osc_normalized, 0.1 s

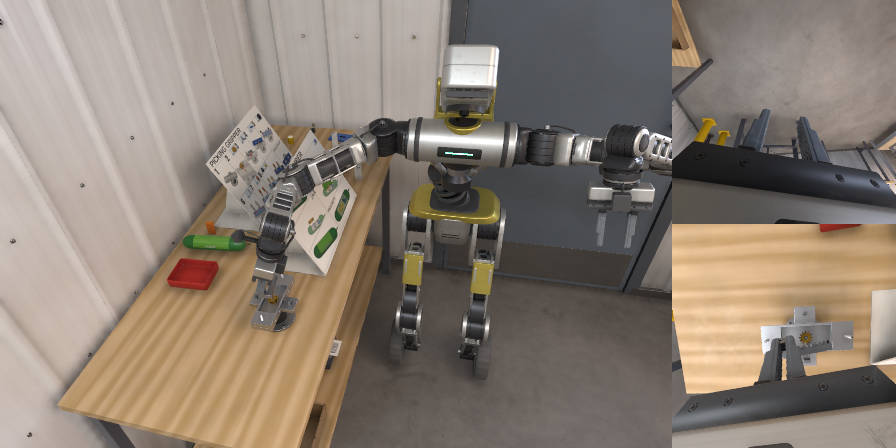R 543 -448 1011, 4 -33 -94, -99 -15 1, 7. L 426 332 1182, 31 9 -95, 10 99 13, 39. Base. Camera 1282 7 1883, -73 -24 -63, -25 97 -7

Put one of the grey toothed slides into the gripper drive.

[0.001, -0.003, -0.068, -0.016, -0.009, -0.090, 0.99, 0.000, 0.000, 0.000, 0.000, 0.000, 0.000, 0.30, 0.000, 0.000, 0.000]
